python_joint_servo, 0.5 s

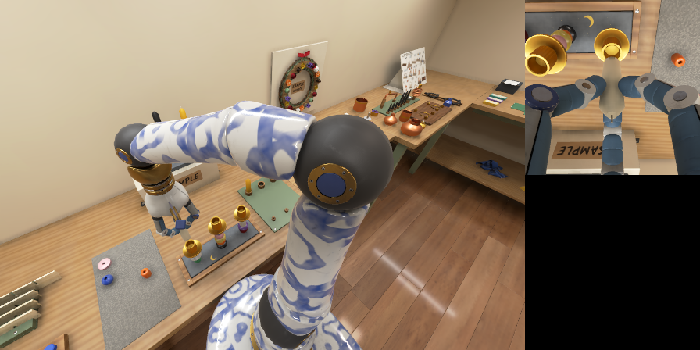R joints 94 13 120 116 -12 71 -29, 368 97 225, 1 0 -100, 50 86 1, 15, tips 0 -15 146, 12 7 146, -15 9 146. Torso joints 434. Base. Camera 6 102 682, 58 -43 -69, -60 -80 0
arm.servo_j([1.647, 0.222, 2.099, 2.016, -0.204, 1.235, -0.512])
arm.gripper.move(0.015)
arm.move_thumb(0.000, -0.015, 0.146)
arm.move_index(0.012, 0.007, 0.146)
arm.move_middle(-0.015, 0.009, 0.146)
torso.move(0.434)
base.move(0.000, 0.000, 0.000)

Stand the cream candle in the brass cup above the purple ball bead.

arm.servo_j([1.635, 0.210, 2.073, 2.054, -0.200, 1.186, -0.520])
arm.gripper.move(0.000)
arm.move_thumb(0.000, 0.000, 0.138)
arm.move_index(-0.004, -0.002, 0.135)
arm.move_middle(0.003, -0.004, 0.135)
